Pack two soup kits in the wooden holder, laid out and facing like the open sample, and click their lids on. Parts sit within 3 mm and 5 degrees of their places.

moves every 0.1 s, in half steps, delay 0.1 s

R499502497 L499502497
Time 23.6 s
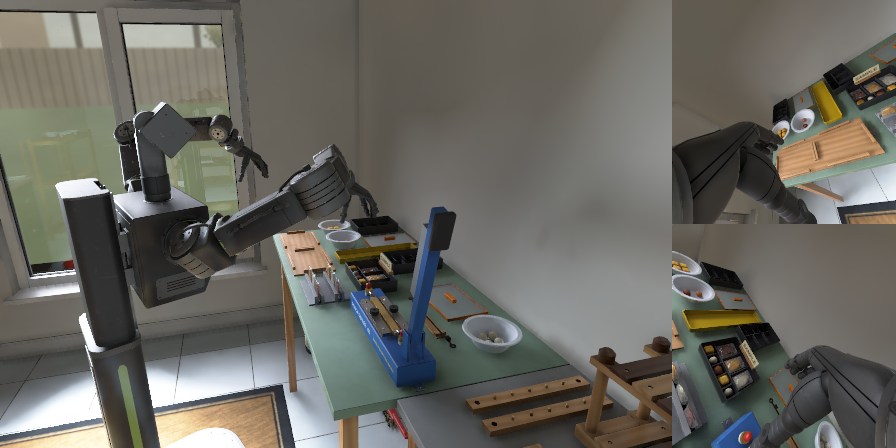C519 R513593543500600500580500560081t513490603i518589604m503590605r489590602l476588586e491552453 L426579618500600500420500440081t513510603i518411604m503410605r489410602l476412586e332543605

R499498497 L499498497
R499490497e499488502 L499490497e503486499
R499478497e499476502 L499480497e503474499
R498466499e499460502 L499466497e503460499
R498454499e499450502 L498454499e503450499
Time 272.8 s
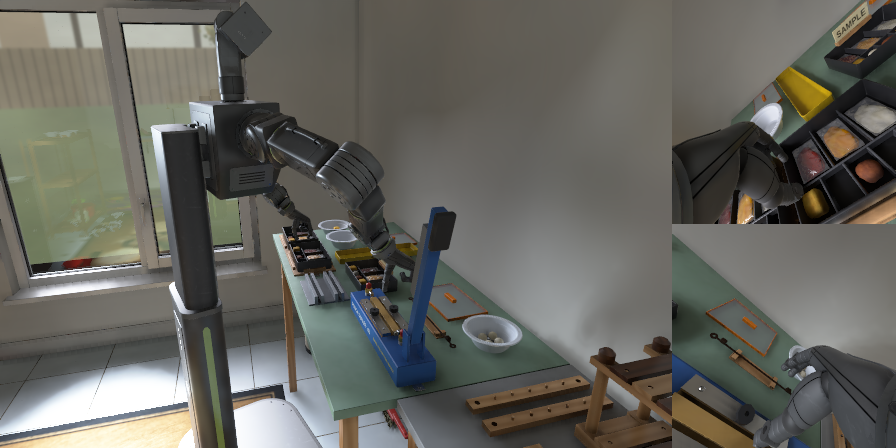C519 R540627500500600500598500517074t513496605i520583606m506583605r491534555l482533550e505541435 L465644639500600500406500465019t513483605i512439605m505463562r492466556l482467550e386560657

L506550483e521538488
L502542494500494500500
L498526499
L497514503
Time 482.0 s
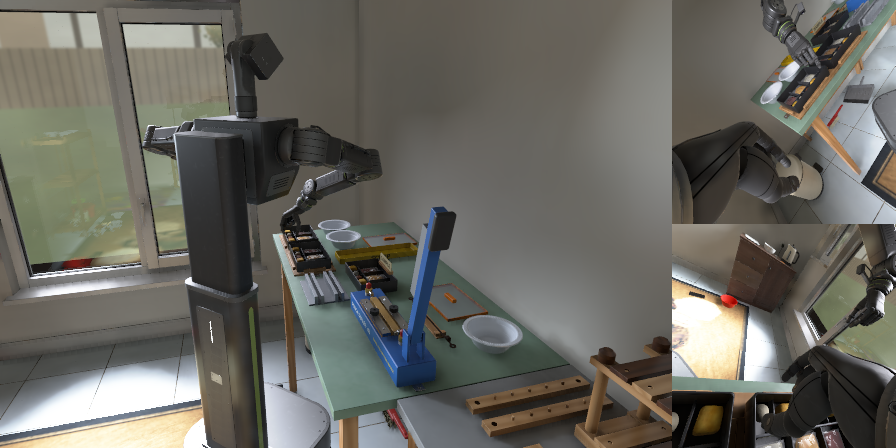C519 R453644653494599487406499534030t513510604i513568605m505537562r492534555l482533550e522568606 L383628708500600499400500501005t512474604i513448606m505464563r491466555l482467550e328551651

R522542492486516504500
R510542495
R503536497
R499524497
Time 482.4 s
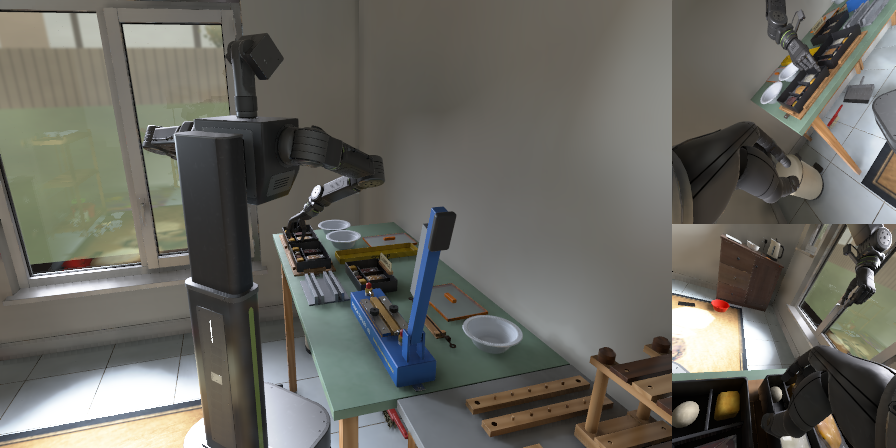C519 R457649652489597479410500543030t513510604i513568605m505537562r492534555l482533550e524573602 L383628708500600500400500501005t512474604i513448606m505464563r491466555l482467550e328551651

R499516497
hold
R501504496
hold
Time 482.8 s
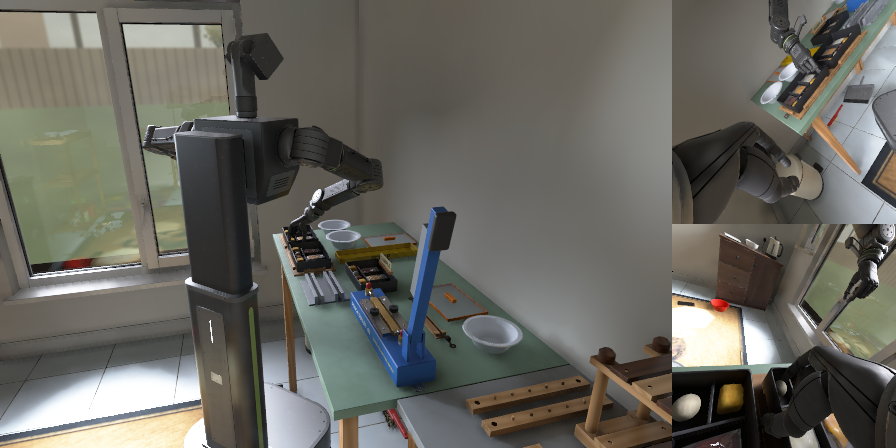C519 R458653651489597478410500544030t513510604i513568605m505537562r492534555l482533550e523575602 L383628708500600500400500501005t512474604i513448606m505464563r491466555l482467550e328551651

R501500496
R501500498
R503500499
hold
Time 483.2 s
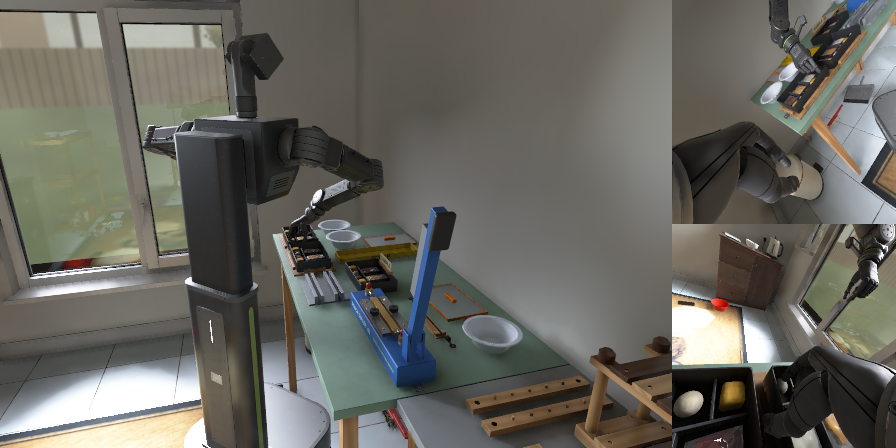C519 R458653651489597478410500544030t513510604i513568605m505537562r492534555l482533550e523575601 L383628708500600500400500501005t512474604i513448606m505464563r491466555l482467550e328551651

hold
R497498497
R494494498
R494478498
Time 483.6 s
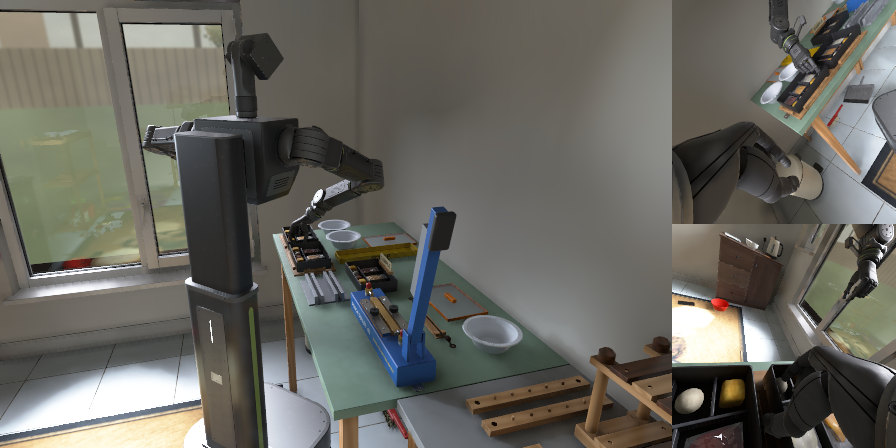C519 R459653651489597478410500544030t513510604i513568605m505537562r492534555l482533550e524575601 L383628708500600500400500501005t512474604i513448606m505464563r491466555l482467550e328551651

R495464503501500498500e512476502
R494452523510500495500e509464511
R491450546520500490500
R488456561528500486500
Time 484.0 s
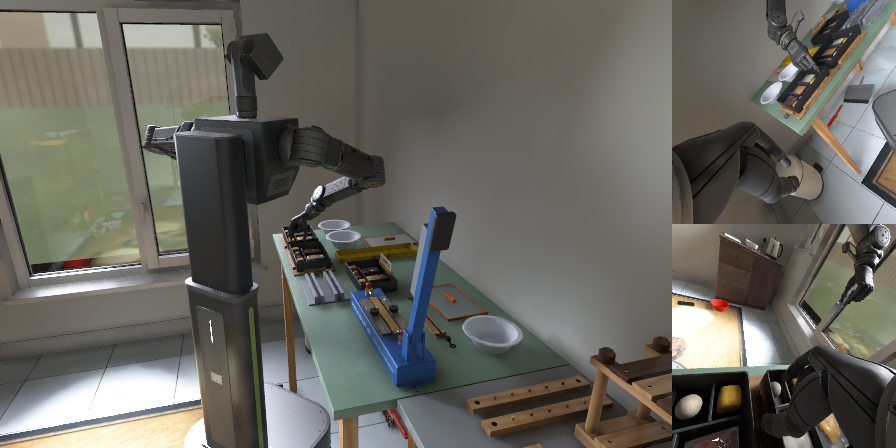C519 R459648652490597479410500544030t513510604i513568605m505537562r492534555l482533550e525572602 L383628708500600500400500501005t512474604i513448606m505464563r491466555l482467550e328551651

R489466566530500485500
R489476558525500487500
R492484544520500490500
R492490525513500494500
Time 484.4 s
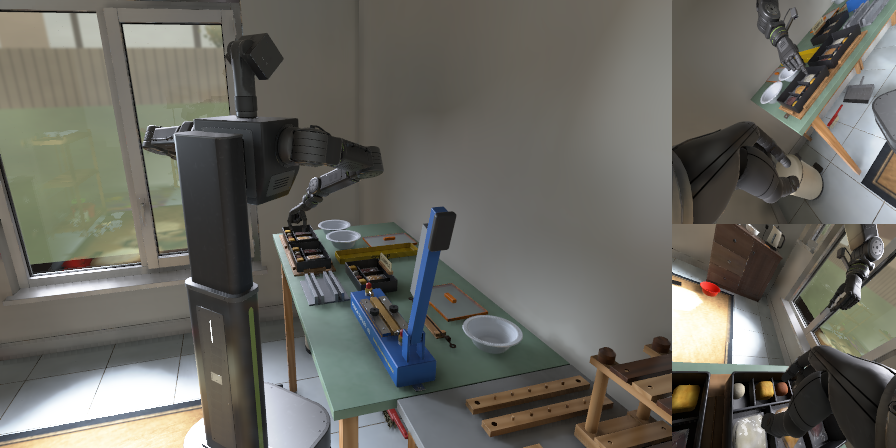C519 R458642663497600494410500544030t513510604i513568605m505537562r492534555l482533550e522565607 L383628708500600499400500501005t512474604i513448606m505464563r491466555l482467550e328551651

hold
hold
hold
hold
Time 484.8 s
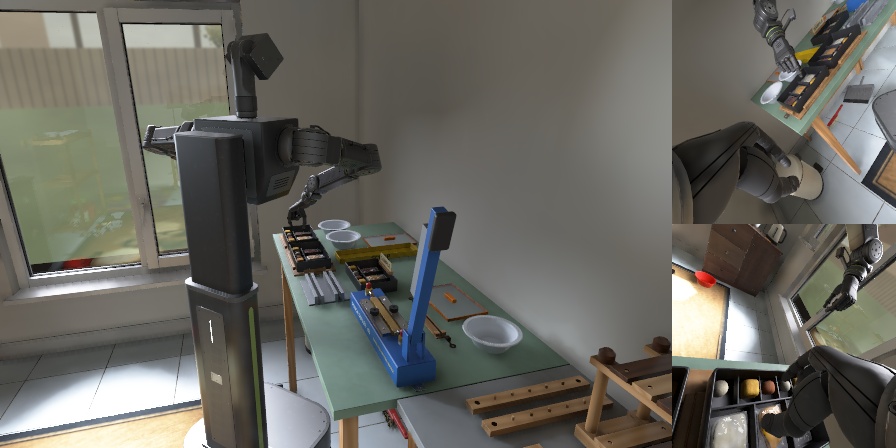C519 R458640667500600500410500544030t513510604i513568605m505537562r492534555l482533550e521564609 L383628708500600500400500501005t512474604i513448606m505464563r491466555l482467550e328551651

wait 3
R492502491498498499500
R486506485496494501500
R478510476491488503500
R470512469486484504500
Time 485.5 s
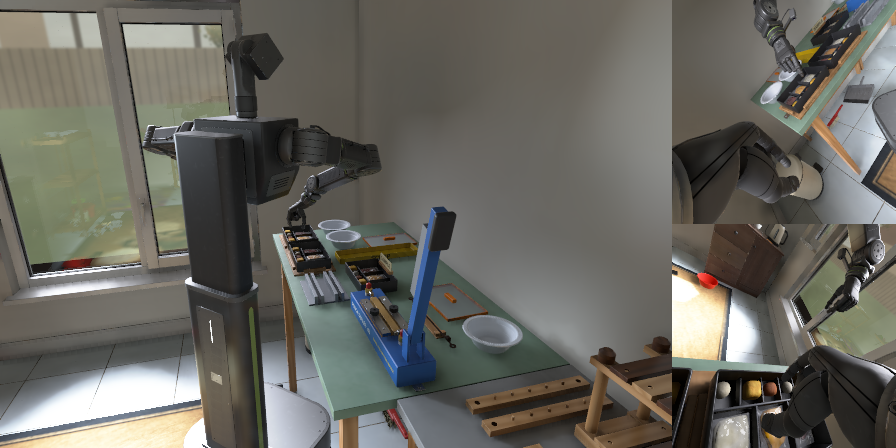C519 R457641666500600498409500542030t513510604i513568605m505537562r492534555l482533550e521564609 L383628708500600500400500501005t512474604i513448606m505464563r491466555l482467550e328551651

R463516460481478506500
R454518453477474507500
R451520450475474506500e472538501
R453524451477474507500e467536504
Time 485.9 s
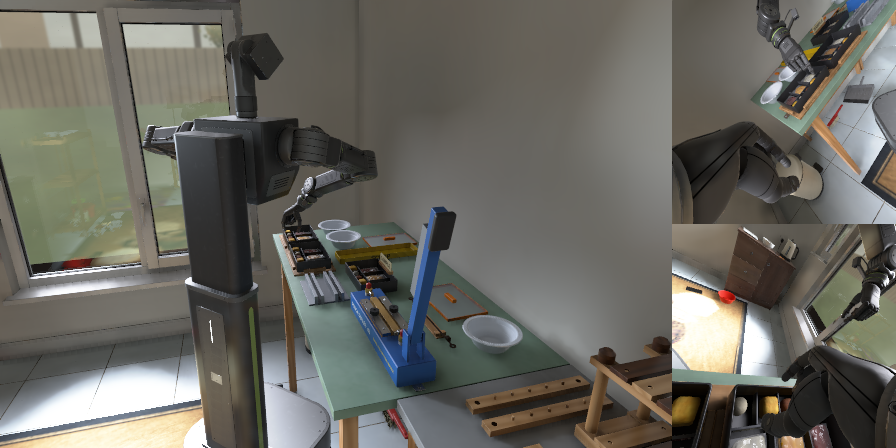C519 R451643659497599488405501531030t513510604i513568605m505537562r492534555l482533550e518569609 L383628708500600500400500501005t512474604i513448606m505464563r491466555l482467550e328551651

R463534460481480506500
R475544473488486504500
R484544484493492502500
R492538491
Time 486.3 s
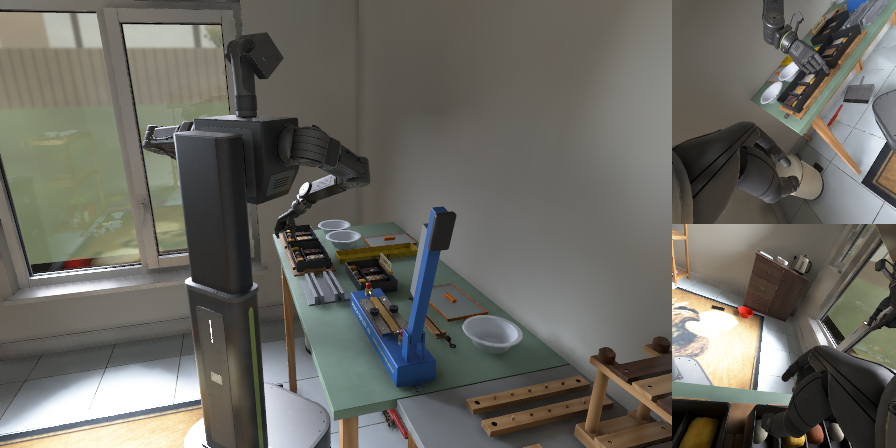C519 R446649653495597477402500520030t513510604i513568605m505537562r492534555l482533550e513574609 L383628708500600500400500501005t512474604i513448606m505464563r491466555l482467550e328551651

R495526496
R498516499
R499508504
R499504504t499500500
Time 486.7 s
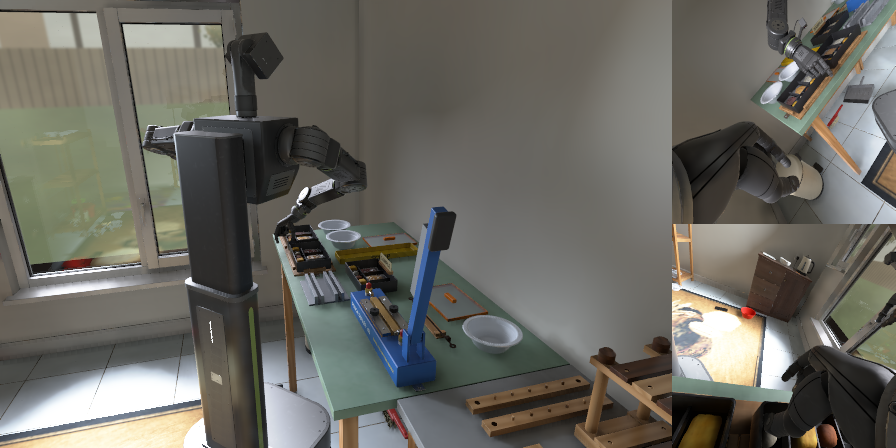C519 R445653653496597476402500519030t513510604i513568605m505537562r492534555l482533550e510578609 L383628708500600500400500501005t512474604i513448606m505464563r491466555l482467550e328551651

R500502506
R500502506
R500500506
R500500506
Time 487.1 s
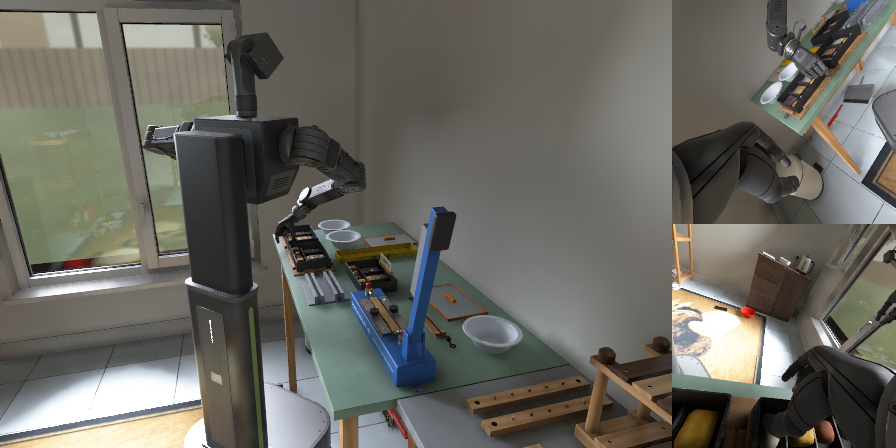C519 R446653654496597476402500519030t513510604i513568605m505537562r492534555l482533550e509578609 L383628708500600500400500501005t512474604i513448606m505464563r491466555l482467550e328551651

hold
hold
R496498499
R496494499
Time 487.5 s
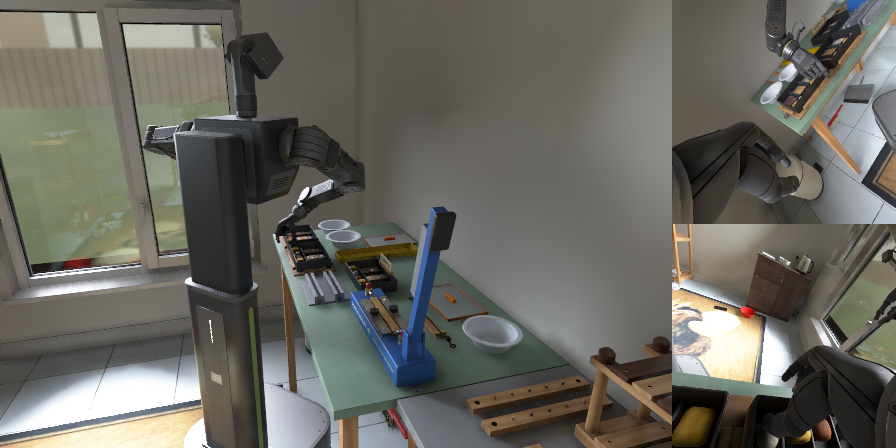C519 R446653655496597476402500519030t513510604i513568605m505537562r492534555l482533550e509579609 L383628708500600500400500501005t512474604i513448606m505464563r491466555l482467550e328551651

R497484497
R497470497
R498454499
R499444504e521466507
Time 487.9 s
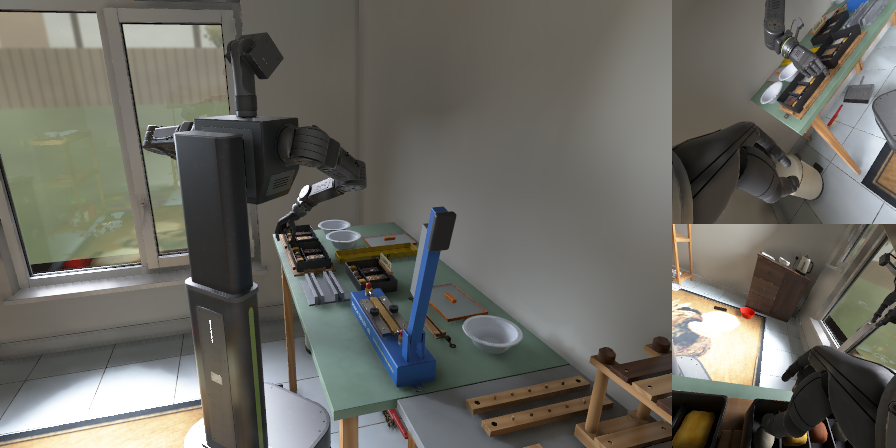C519 R446650655496597477402500519030t513510604i513568605m505537562r492534555l482533550e510577609 L383628708500600499400500501005t512474604i513448606m505464563r491466555l482467550e328551651

R500448506
R498458506
R499474504
hold
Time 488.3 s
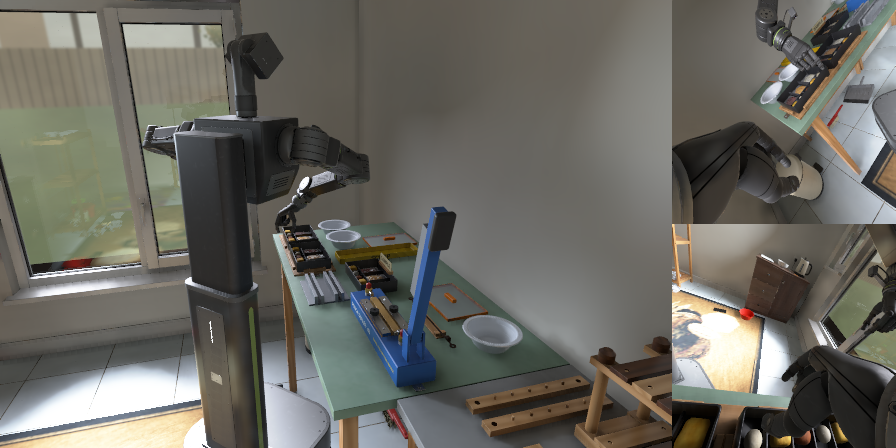C519 R446642656496597477402500519030t513510604i513568605m505537562r492534555l482533550e512572611 L383628708500600499400500501005t512474604i513448606m505464563r491466555l482467550e328551651

hold
R496500499
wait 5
R499504497504500499500
R503508499509500499500
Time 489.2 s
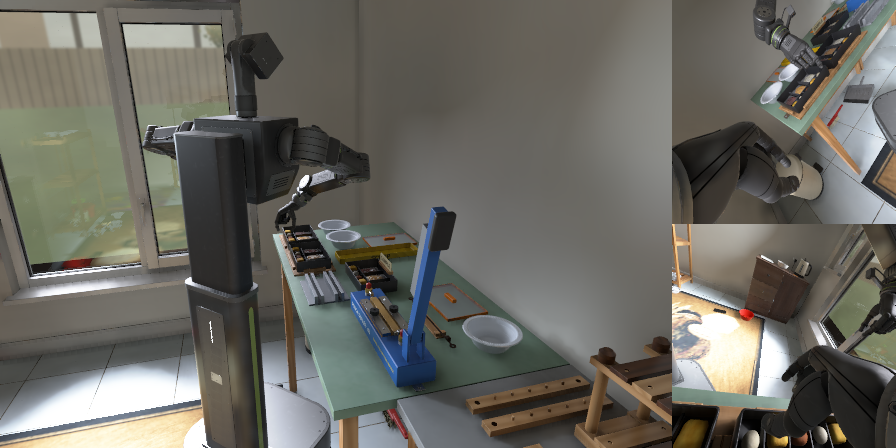C519 R446641656496597477402500519030t513510604i513568605m505537562r492534555l482533550e513571611 L383628708500600500400500501005t512474604i513448606m505464563r491466555l482467550e328551651

R504512499516500497500
R508516501521500494500
R510522501527500494500
R512530502530500493500
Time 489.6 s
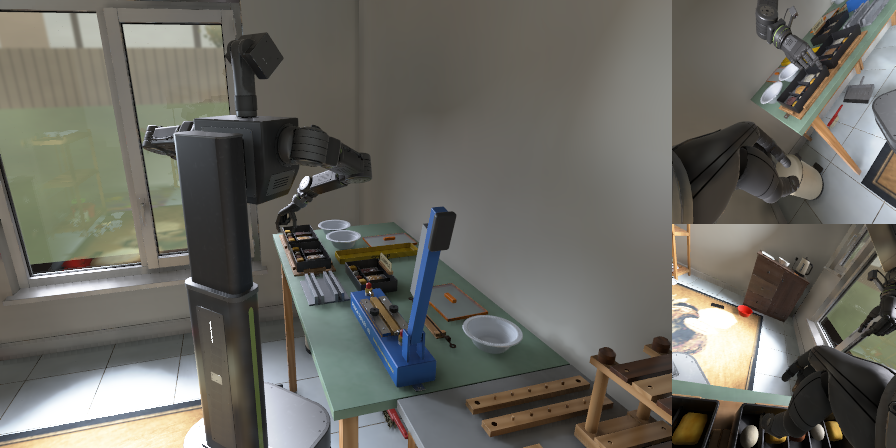C519 R447642657497599483402500519030t513510604i513568605m505537562r492534555l482533550e514571610 L383628708500600500400500501005t512474604i513448606m505464563r491466555l482467550e328551651

R510540501527500494500
R507546498518500496500e509520486
R503544499511500497500
R499536497
